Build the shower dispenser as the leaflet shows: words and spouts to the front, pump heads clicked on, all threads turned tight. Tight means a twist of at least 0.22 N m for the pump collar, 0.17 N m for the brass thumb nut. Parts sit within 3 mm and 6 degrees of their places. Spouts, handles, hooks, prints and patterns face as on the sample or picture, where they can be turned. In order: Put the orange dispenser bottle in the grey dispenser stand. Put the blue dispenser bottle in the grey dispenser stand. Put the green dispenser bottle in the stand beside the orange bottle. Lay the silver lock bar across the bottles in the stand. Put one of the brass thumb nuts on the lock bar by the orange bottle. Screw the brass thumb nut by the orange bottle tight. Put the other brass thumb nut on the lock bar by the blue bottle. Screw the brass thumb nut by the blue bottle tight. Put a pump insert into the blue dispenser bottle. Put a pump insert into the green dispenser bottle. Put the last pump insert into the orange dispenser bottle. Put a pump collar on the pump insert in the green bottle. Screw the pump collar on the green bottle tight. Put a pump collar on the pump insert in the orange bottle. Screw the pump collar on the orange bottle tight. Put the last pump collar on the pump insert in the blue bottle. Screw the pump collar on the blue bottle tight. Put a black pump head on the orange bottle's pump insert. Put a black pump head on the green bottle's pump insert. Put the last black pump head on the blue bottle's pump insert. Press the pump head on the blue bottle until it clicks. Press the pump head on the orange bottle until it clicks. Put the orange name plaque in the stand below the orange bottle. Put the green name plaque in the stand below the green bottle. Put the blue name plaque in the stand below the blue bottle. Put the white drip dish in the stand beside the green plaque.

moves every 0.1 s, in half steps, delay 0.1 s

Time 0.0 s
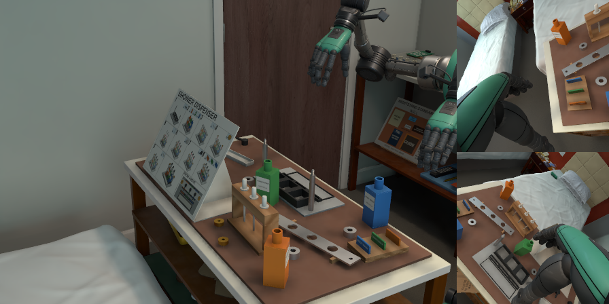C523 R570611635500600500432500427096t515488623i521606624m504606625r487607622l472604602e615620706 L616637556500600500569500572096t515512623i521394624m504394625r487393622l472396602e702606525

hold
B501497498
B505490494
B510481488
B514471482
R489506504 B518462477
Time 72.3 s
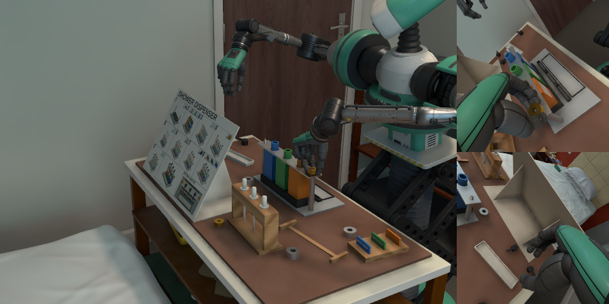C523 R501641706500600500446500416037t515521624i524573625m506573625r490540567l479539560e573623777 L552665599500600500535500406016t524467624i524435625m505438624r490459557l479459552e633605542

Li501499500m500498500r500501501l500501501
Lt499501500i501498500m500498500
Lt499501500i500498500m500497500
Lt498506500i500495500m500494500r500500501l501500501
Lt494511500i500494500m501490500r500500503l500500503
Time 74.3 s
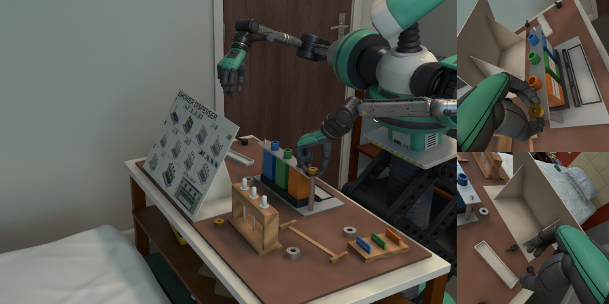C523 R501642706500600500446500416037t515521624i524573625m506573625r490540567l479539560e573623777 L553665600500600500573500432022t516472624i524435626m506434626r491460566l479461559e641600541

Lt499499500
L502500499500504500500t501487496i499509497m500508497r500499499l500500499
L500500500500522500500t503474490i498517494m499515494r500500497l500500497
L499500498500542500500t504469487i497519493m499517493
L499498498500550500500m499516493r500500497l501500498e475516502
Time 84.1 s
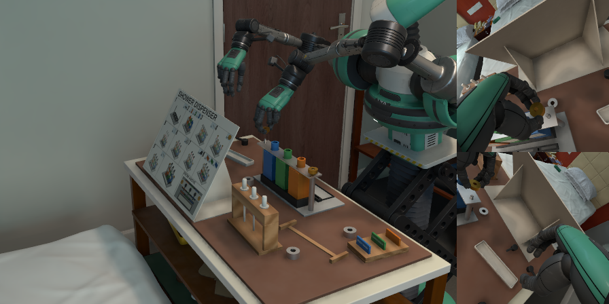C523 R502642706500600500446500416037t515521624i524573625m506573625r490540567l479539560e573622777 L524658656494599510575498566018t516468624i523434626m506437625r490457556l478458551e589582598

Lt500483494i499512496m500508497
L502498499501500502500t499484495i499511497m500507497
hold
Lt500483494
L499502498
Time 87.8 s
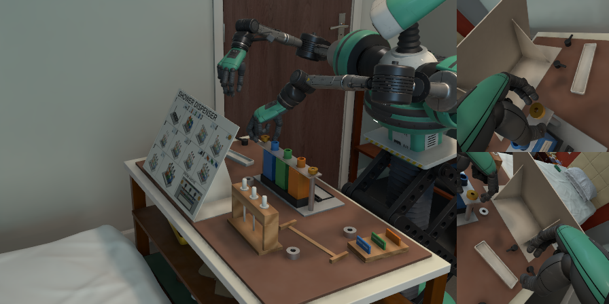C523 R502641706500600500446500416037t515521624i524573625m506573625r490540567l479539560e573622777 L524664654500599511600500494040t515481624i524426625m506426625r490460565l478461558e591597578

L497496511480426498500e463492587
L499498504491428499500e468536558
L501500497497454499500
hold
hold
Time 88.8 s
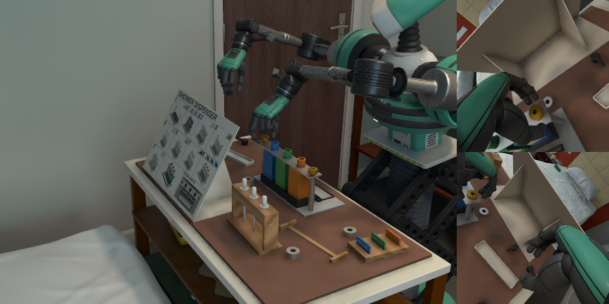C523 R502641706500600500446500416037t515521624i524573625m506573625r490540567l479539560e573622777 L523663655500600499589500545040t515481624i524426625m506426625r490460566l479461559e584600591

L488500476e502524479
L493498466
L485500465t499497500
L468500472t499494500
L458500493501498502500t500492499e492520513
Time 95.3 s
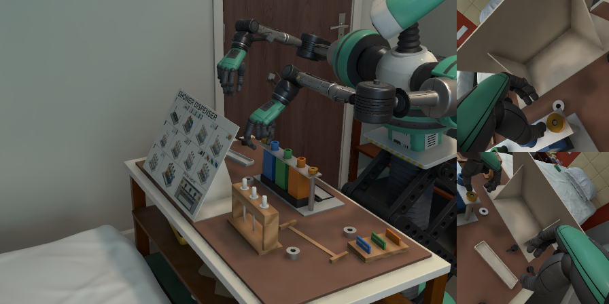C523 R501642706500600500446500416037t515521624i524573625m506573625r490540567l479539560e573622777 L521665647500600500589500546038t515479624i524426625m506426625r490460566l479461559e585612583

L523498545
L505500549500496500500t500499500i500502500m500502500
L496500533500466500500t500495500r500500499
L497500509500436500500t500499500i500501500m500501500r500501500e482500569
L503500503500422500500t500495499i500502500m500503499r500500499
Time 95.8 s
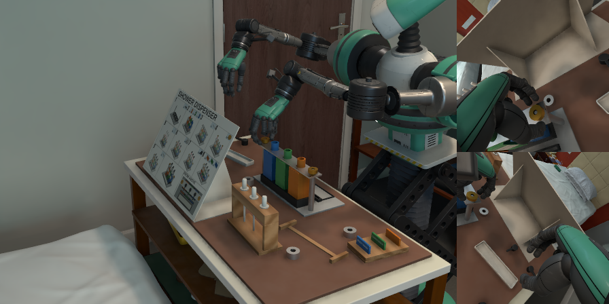C523 R501641706500600500446500416037t515521624i524573625m506573625r490540567l479539560e573622777 L523665656500600500575500566034t515477624i524428625m506428625r490460566l479461559e581613596

L506498504500424500500t500499500m500503500r500500501
L506500504500454500500t500497500i500504500m500505500r500499500
L501500502498484501500t500498501i500504501
L499500498t500497500i500504500m500505500
L499500498500506500500t500497500i500505500m500505500
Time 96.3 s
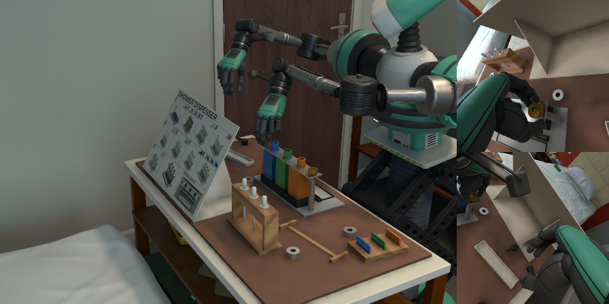C523 R502642706500600500446500416037t515521624i524573625m506573625r490540567l479539560e573622777 L524665656500600499547501588026t515474624i524433626m506433625r490459566l479461559e580615606

L501500497500530500500t500496500i500506500m500499500
L502500499500554500500i500505500m500498500
L502500499500564500500t500495499i500504499m500504499e510486440
L502500499500566500500t501482494i498510496m500512496r500500498l500500498
L502500499499568498500t502479493i498511496m499512496r500500497
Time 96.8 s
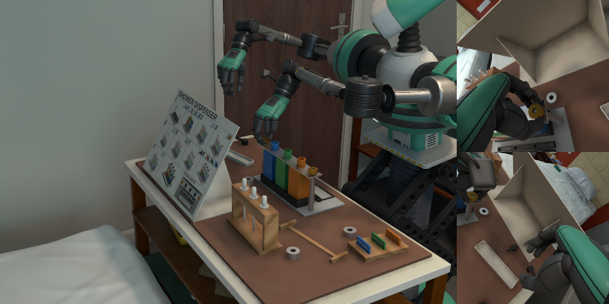C523 R502642706500600500446500416037t515521624i524573625m506573625r490540567l479539560e573622777 L524665656499600499581501559020t516470624i524436626m506436625r490459565l479461559e582612594

L502500499501568497500t502477491i498513495m499511495l501500497
L502500499502566499500t502475490i498515495m499512495r500500497e521496441
L502498499500562500500t501475490r500500497l501499498
L500498500500540500500t500475490i498516495r500500497l500500498
Lt499474489i498518494m501512495r500500497l500500498
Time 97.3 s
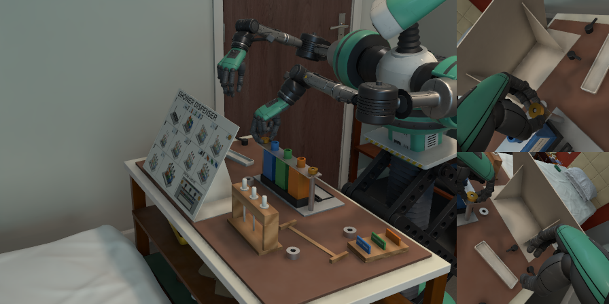C523 R501641706500600500446500416037t515521624i524573625m506573625r490540567l479539560e573622777 L524665655500600499600500507017t519469624i524435625m505438624r490459561l479460555e587612580

Lt498470487i497519493m501513494l500500498
Lt499467484i497521492m500515493r500499497l500499498
L501498502500504500500i497520492l500499498
L501498502500530500500t498466484
L500498500502560499500t498467484r499499499l500499499
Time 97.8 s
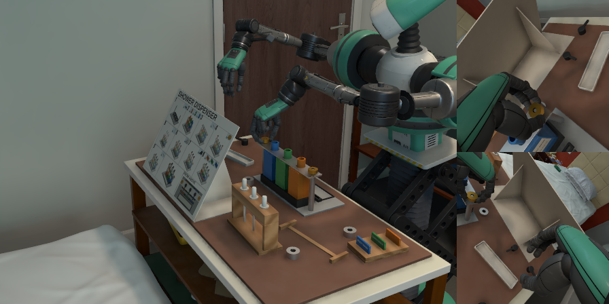C523 R502641706500600500446500416037t515521624i524573625m506573625r490540567l479539560e573622777 L524665655500600499600500498016t518468624i525436625m505438624r491459557l479459552e588613578

L500498500502572499500e523510459
L500498500500574500500
L500498500500576500500t497467484r500499499
L501498502502570499500
L503498501503544501500t493468484m501512494
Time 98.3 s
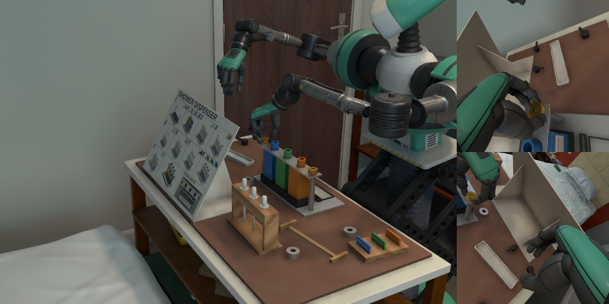C523 R501642706500600500446500416037t515521624i524573625m506573625r490540567l479539560e573622777 L524665655500600500577500436014t523468623i524436625m505441624r490457556l478459551e592617571

L503498503501518502500
Lt489468485i497521492
hold
Lt494475490i497516495m500508497
Lt496491498i499505499m500503499
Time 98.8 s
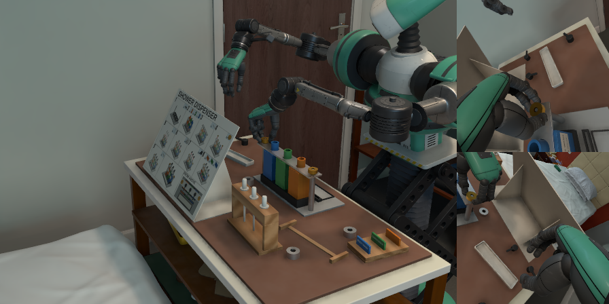C523 R501641706500600500446500416037t515521624i524573625m506573625r490540567l479539560e573622777 L524665655499600501572501431015t525468623i524435626m505441624r490457556l478459551e592618570

Lt500501500i500499500m500499500
Li500499500
Lt499501500i500498500m500498500
Lt499502500i500498500m500497500
Lt497506500i500495500m501492500r500501501l500501501
Lt493509501i500494500m501487501r500501504l500501504
Lt493507501i500497500m502486501l500501503
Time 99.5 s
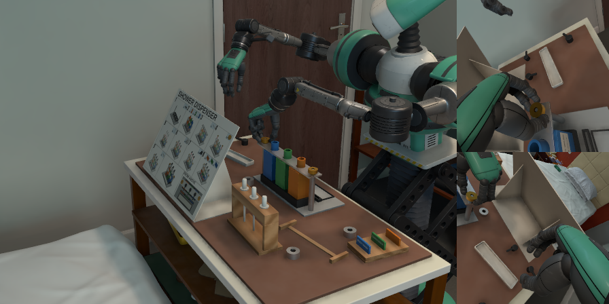C523 R501641706500600500446500416037t515521624i524573625m506573625r490540567l479539560e573622777 L524665655499600501572501431026t524474624i524430626m505435624r490458557l478459552e592618570

Lt494503501i500499500m501494501r500501507l501501506
Lt496501500m501500501r500501505
Lr500501505l501501504
Lr500500502
L502498499t499500500r500500501
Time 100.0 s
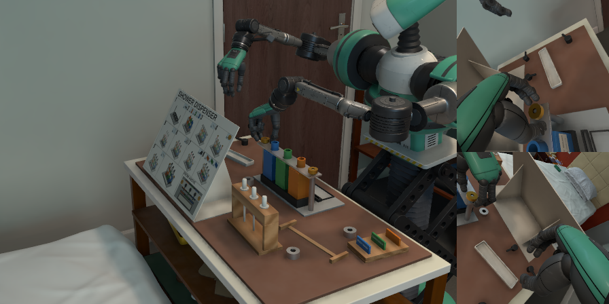C523 R502641706500600500446500416037t515521624i524573625m506573625r490540567l479539560e573622777 L524665655500600500572500430036t516479624i524428626m506427626r490460565l479461559e592618570

Lt499497500i500504500m500504500
Lt499495500i500506500m500506500
L500500500i500506500m500506500
Lt500496500i500506500m500506500
Lt500496500i500506500m500506500
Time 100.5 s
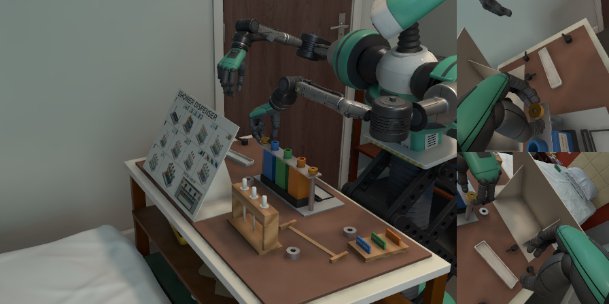C523 R502641706500600500446500416037t515521624i524573625m506573625r490540567l479539560e573622777 L524665655500600500572500431025t515474624i524434626m506434626r490460566l479461559e592618570

Lt500496500i499502499m500504499
Lt500500499i499503499m500502499
Lt501486496i498509497m499508496r500500499l500500499
L502500499499504498500t503472490i498516495m499515493r500500497l500500498
L501500497499526498500t505463483i497521492m499520490l501500497
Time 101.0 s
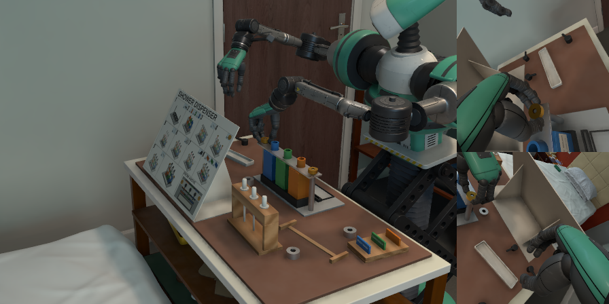C523 R501642706500600500446500416037t515521624i524573625m506573625r490540567l479539560e573622777 L524665656500600500571500430019t515471624i524437625m506437625r490460564l479461558e592618571

L499498498500548500500r500500497
L500498500500558500500t504465484i496521492m499519491r500500497l501499497e494518513
L502498499500560500500t502465484i496522492m499517492
L504498501500562500500t499465484i496523491r500500497l500500498
L504498501500558500500m499515493l500500498
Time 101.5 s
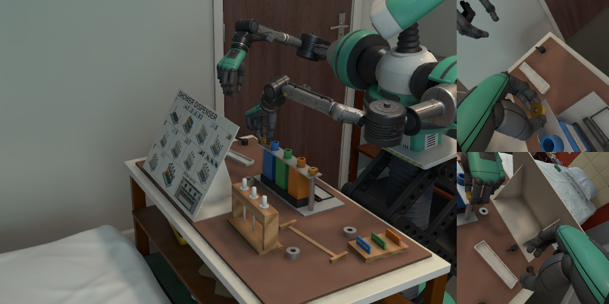C523 R501642706500600500446500416037t515521624i524573625m506573625r490540567l479539560e573622777 L523665655500600500529500404016t523469624i523435626m507441624r490460560l479460554e589623575

L506498500500538500500t494466484i497525490m499513493r500499497l500500498
hold
Lt490467484i500526490m500511494l500499499
Lt489467484r499499499l500499499
Lt495475490i500522492m500508496
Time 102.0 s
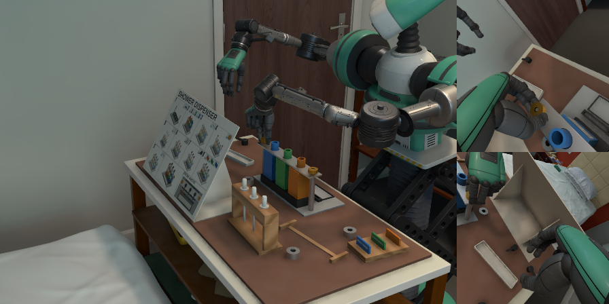C523 R501642706500600500446500416037t515521624i524573625m506573625r490540567l479539560e573622777 L523665655500600500514500401015t524468623i523435626m506442624r490459557l479459552e588625578

Lt496491497i498507498m500503498r500500499
Lt500501500i497499500m500499500r501501501l500501501
Li498499500m500499500
Lt499502500i499499500m500498500
Lt499502500i499499500m500498500
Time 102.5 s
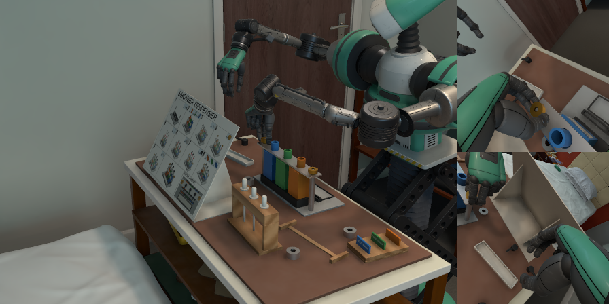C523 R501642706500600500446500416037t515521624i524573625m506573625r490540567l479539560e573622777 L523665655499600500513500401019t526470623i520431627m505440625r491459558l478460553e588625578

Lt498506500i499496499m501492500r500500501l501500501
Lt494508501i501493499m501487500r499501502l501501504
Lt493507501i502494499m502485501r499499504
Lt493504501i503499500m502489501r499500504l500501503
Li502502500m500499500r500500504l500500502
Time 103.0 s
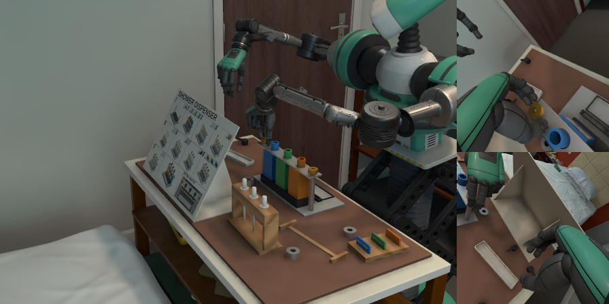C523 R502641706500600500446500416037t515521624i524573625m506573625r490540567l479539560e573622777 L524665655500600500513500401039t518478624i522425625m507425625r490459562l479461557e588625578

Lt497500500r500501503l500500502
L500500500500494500500i501502500m499503500r500500502
L499500503500464500500r500500502l500500502
L499498504500432500500e518472463
L503496501500418500500
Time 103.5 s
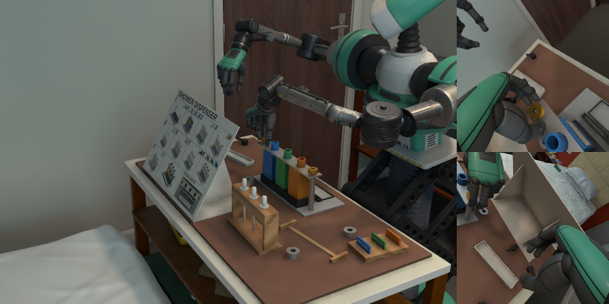C523 R501642706500600500446500416037t515521624i524573625m506573625r490540567l479539560e573622777 L523665656500600499538499407036t515479624i524428626m506427625r490460566l478461559e590622574

L505496496501422502500t500497500i500503500m500502500
L503500497503450501500t500495500i500506500m500505500
L500502500502482499500t500495500i500506500
Lt500495500i500506500m500505500
Lt500496500i500506500m500505500
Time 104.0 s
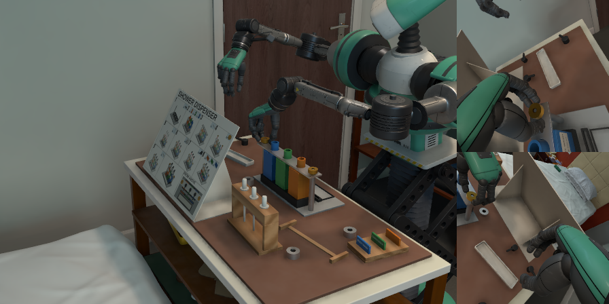C523 R502641706500600500446500416037t515521624i524573625m506573625r490540567l479539560e573622777 L524665655500600500569500428025t515473624i524434626m506432625r490460566l478461560e592617570

Lt500496500i500504500m500505500
Lt500501500i500501499m500505500
Lt500499499i500503499m501500500
L502500499500502500500t501484495i498511497m500506497r500500499l501499499
L502500499500520500500t503470489i497517495m500512494r500500497l501500497
L502498499500538500500t504466486i497519493m499515493l501500497
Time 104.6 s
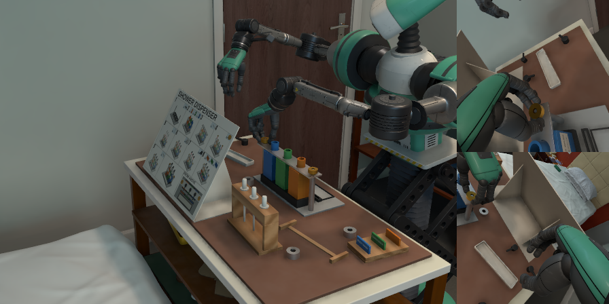C523 R501642706500600500446500416037t515521624i524573625m506573625r490540567l479539560e573622777 L524665655500600500567500426019t515471624i524436626m506437625r490460565l479461559e592618571

L502498499500548500500t503471489i497518494m499513495r500500497l501500497
L502498499500550500500t502473489i497519493m499512495r500500497l501500497
L503498501500550500500t501469487i497521492m500512494r500500497
L503498501500550500500t499466485i497524491m500513494r500500497l500500498e486510528
L504498501499550498500t497464483i497525490m500512494r500499497l500500498
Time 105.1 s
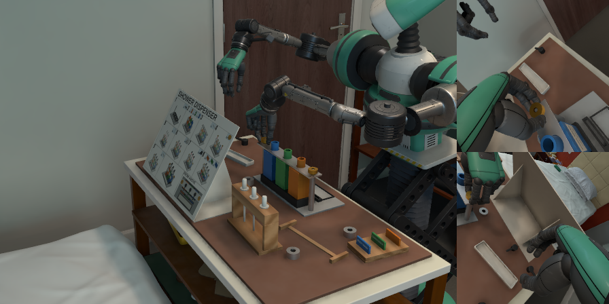C523 R501642706500600500446500416037t515521624i524573625m506573625r490540567l479539560e573622777 L523665655500600500530500405016t521469624i524435626m505441624r490460560l479461554e589623576

L504498501500546500500l500499498
L506498500500530500500t493466483i496527489r500499498
Lt490466483m501508495l500499499
hold
Lt489467484i501529488m501509495r499499499l500499499
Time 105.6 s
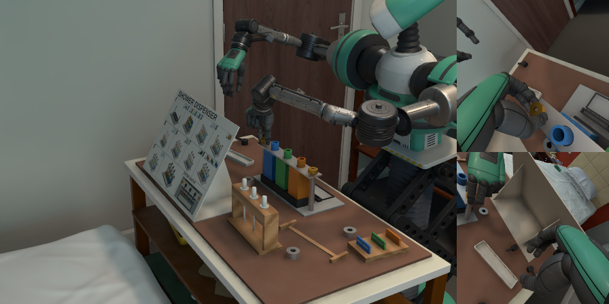C523 R501642706500600500446500416037t515521624i524573625m506573625r490540567l479539560e573622777 L523665655499600501505501400014t525467623i518434626m505442623r491459557l479460552e587624580

Lt495475489i503524491m500508496
Lt496491497i500508498m500503499r500499500
Lt499500500i496500500m500499501r501501501l500501501
Lt499501500i496499500m500498500
Lt499501500i498499500m500498500
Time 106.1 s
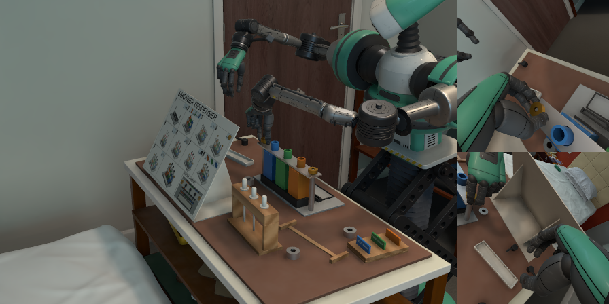C523 R501642706500600500446500416037t515521624i524573625m506573625r490540567l479539560e573622777 L523665655499600500505500400017t526469624i520432627m504441624r491459557l478460552e587624580

Lt499502500i499498500m500497500
Lt497506500i499496499m501492500r500500501l501500501
Lt494509501i501494499m501487501r499500503l500500502
Lt493507501i504497499m501485501r499501504l500501505
Lt494504500i504500499m502487501r500502503
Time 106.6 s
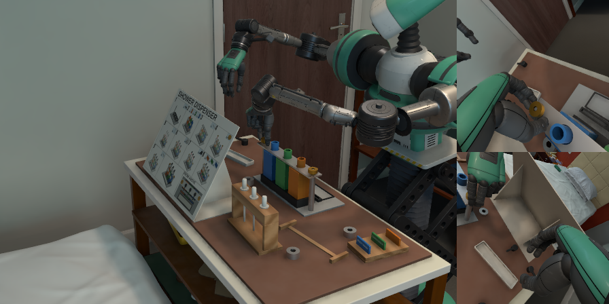C523 R501641706500600500446500416037t515521624i524573625m506573625r490540567l479539560e573622777 L524665655500600500504500400035t520477624i520426626m505429625r490460560l478460555e587624580

L500494500t496501500i503502500m502498501r500500505l501500504
L499468498500498500500t497501500i502502500m501503501
L499440492500494500500t498497500i502502500m500501500r500499503l500500502
L503432463500486500500t499496500i501506500m500505500
L508442432500478500500m500505500e528468445
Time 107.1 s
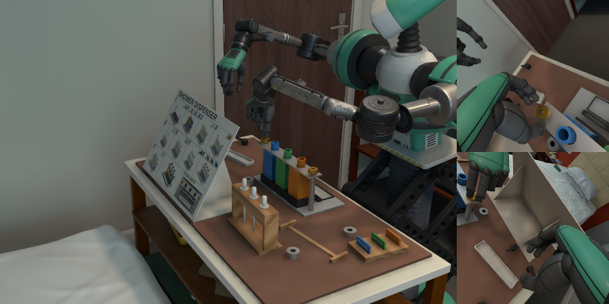C523 R501642706500600500446500416037t515521624i524573625m506573625r490540567l479539560e573622777 L524654652500600500509500400032t515476624i524430626m506427625r490460566l478461559e588620577

L509462409500478500500t500497500i500505500
L509480396500480500500t500497500m500505500
L510488394499480498500t500492499i499505499m500504499r500500499l501500499
L508488394499478498500t499500500i500501500m500502500r499500500l501500500e551494442
L506490395500478500500t500495499i500503499m500504499e551492448
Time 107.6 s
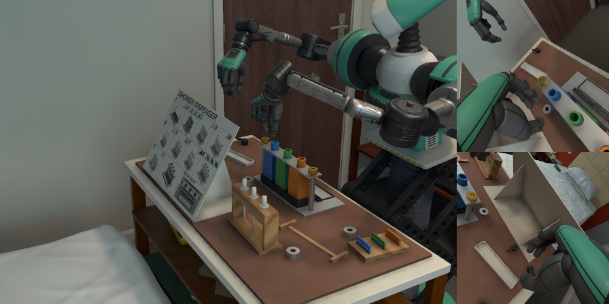C523 R501642706500600500446500416037t515521624i524573625m506573625r490540567l479539560e573622777 L526648625500600500529500404019t515470624i523437625m506434625r490460565l479461559e601617560

L504490394500480500500t500502500i500498500m500500501r500500501
L492494396499478498500
L476498399499476498500t500503501
L457502407498478501500
L443506413498478501500
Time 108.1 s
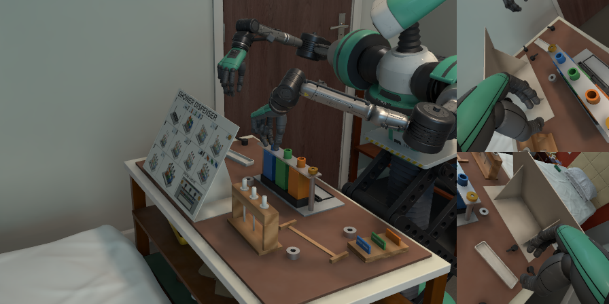C523 R502641706500600500446500416037t515521624i524573625m506573625r490540567l479539560e573622777 L522647597500600500549500413022t515472624i523435625m506435626r490460566l479461559e609617553

L430512426500476500500e468492525
L424516440500478500500m500500499e457488537
L441532460498484501500
L464544480496488501500
L485530492
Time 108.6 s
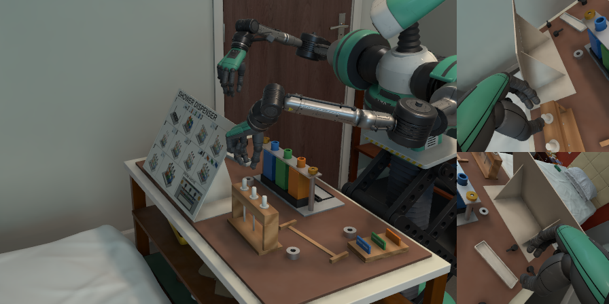C523 R501642706500600500446500416037t515521624i524573625m506573625r490540567l479539560e573622777 L506654583501600500563499423022t515472624i523435625m506435625r490460566l479461559e601617560

L496510499499498503500
hold
hold
hold
hold
L500520500
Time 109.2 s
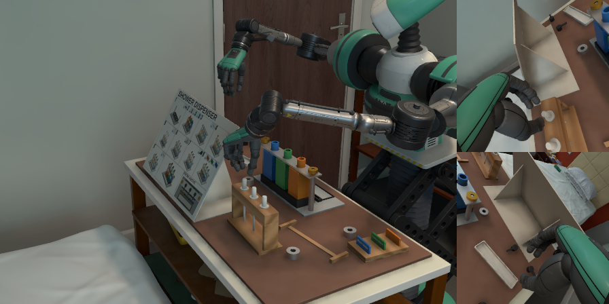C523 R502641706500600500446500416037t515521624i524573625m506573625r490540567l479539560e573622777 L505655583500600499564500423022t515472624i523435625m506435625r490460566l479461559e601618560

L502538499
L502544499
L500536500t500497500i500502500m500502500
L500522500t500495500i500504500m500504500
Lt500495500
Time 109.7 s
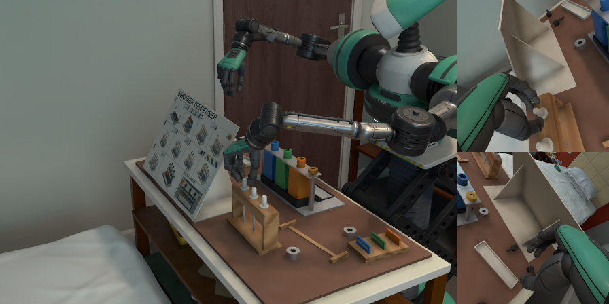C523 R502641706500600500446500416037t515521624i524573625m506573625r490540567l479539560e573622777 L505664583500600499564500423020t515471624i523436625m506436625r490460566l479461559e601623560

L501500502t500495500i500504500m500504500
Lt500495500i500504500m500504500
Lt500495500i500504500m500504500
Lt500495500i500505500m500504500
Lt500499500i500505500m500505500
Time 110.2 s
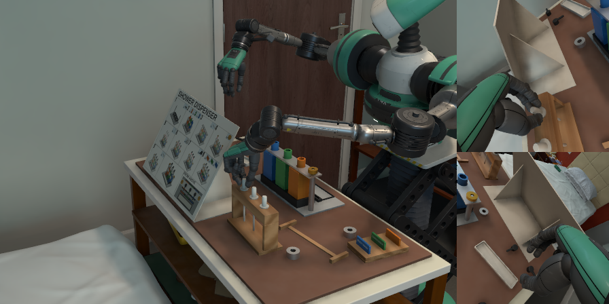C523 R502641706500600500446500416037t515521624i524573625m506573625r490540567l479539560e573622777 L505665583499600499564500423007t515463625i523442625m506442625r490460566l479461559e602623560

Lt500498499i500501500m500501500
Lt500492498i499501499m500502499r500500499l500500499
Lt501487496i499502499m500503498r500500497l500500497
Lt501487495i499504498m499504497
L502502499t501488496i499507498m499506497r500500497l501500497
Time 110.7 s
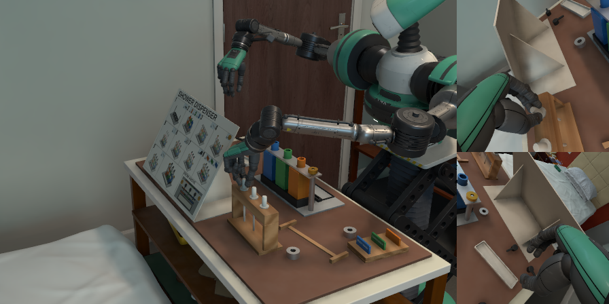C523 R502641706500600500446500416037t515521624i524573625m506573625r490540567l479539560e573622777 L505665583499600499564500423004t515461624i523443626m507443625r490460564l479461558e602623560

Lr500500497l501499497
Lr500500497
L500500500r500500497l500500498
Lr500500497l500500498
L500484500
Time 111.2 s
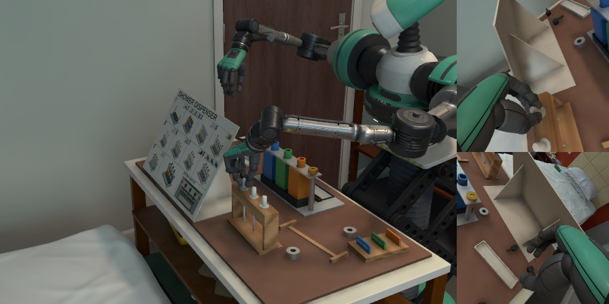C523 R502641706500600500446500416037t515521624i524573625m506573625r490540567l479539560e573622777 L505665583499600499564500423003t515461624i524444626m506443625r490460560l479460554e602623560

L500458500
L500428500r500499499l500499499
L502408499e493452504
L501398502e490446509
L501396504502500499500r499499499l500499499e488450516
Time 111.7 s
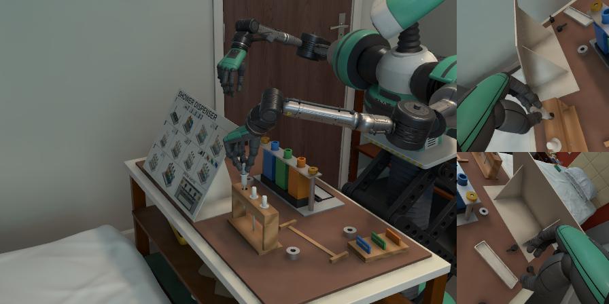C523 R502641706500600500446500416037t515521624i524573625m506573625r490540567l479539560e573622777 L505648582499600499564500423003t515461624i524444626m506443625r491460558l479459552e600613561

L509408520501498497500e495460512
L520426548e508468499
L531452572r500498499e515478487
L538468585
L538482591500498500500
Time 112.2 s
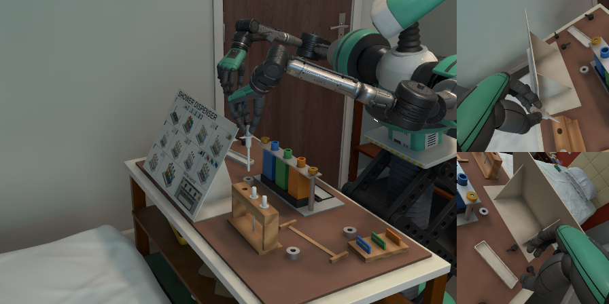C523 R502642706500600500446500416037t515521624i524573625m506573625r490540567l479539560e573623777 L510629594500600499565499424003t515461624i524444626m506443625r490458556l478458551e602606560

L538482593
L541482594501498497500
L541482594
L539484595
L538484593e495478512
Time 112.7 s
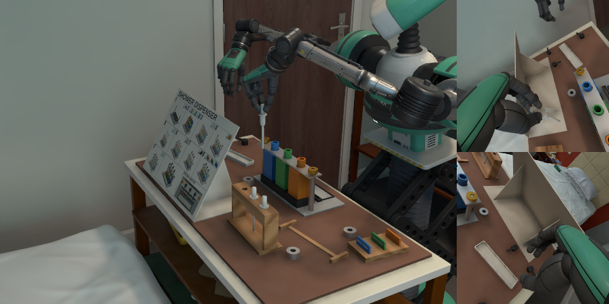C523 R502641706500600500446500416037t515521624i524573625m506573625r490540567l479539560e573623777 L521624620501600499566499425003t515461624i524444626m506443625r490457556l478458551e602603560

L538488591500498500500
L538500591
L529520572
L517542541
L507544515502498499500
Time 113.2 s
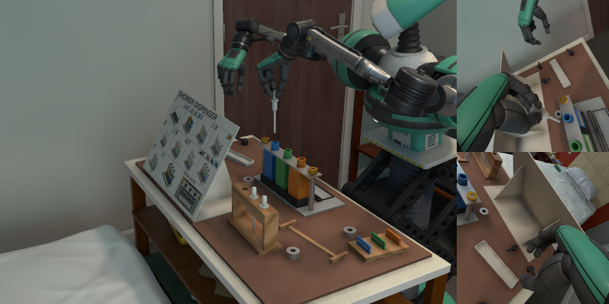C523 R502641706500600500446500416037t515521624i524573625m506573625r490540567l479539560e573622777 L530625642501600499567499425003t515461624i524444626m506443625r490457556l478458551e599601564

L503524501
hold
hold
hold
hold
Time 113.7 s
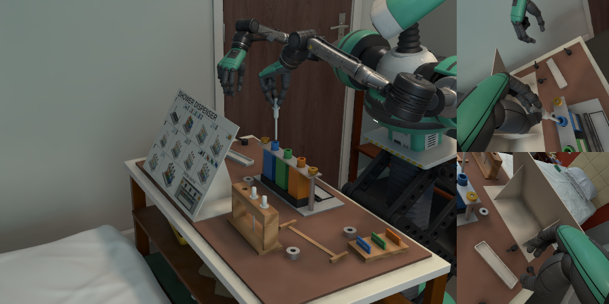C523 R502641706500600500446500416037t515521624i524573625m506573625r490540567l479539560e573622777 L531630643501600500567499426003t515461624i524444626m506443625r490457556l478458551e600602563

hold
L499498498
L499498498
hold
hold
L499522498505500503500
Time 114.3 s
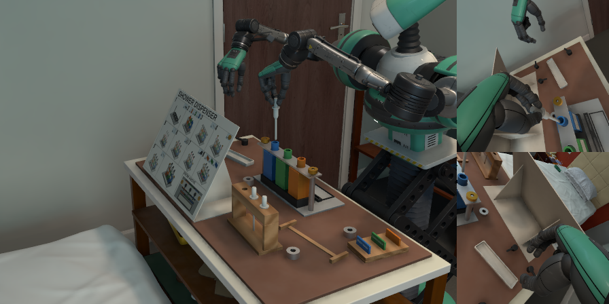C523 R502641706500600500446500416037t515521624i524573625m506573625r490540567l479539560e573622777 L531630643501600500567499426003t515461624i524444626m506443625r490457556l478458551e600602563

L499546498508500506500e514524479
L501564497t500489496i499507497
L501572497503500501500
L501568502
L501558502
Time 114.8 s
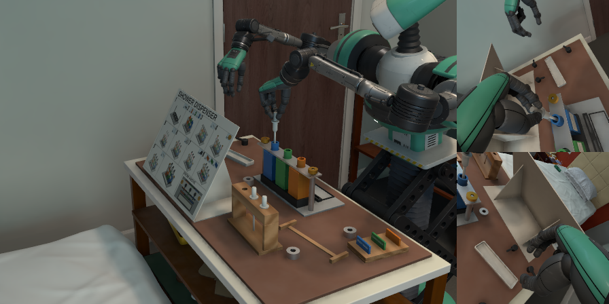C523 R502641706500600500446500416037t515521624i524573625m506573625r490540567l479539560e573622777 L531645643499600504567504426003t514462624i524445625m506443625r490457556l478458551e602610559

L500544500
L499536498
L502530499
L502528499
L500518500t502489497
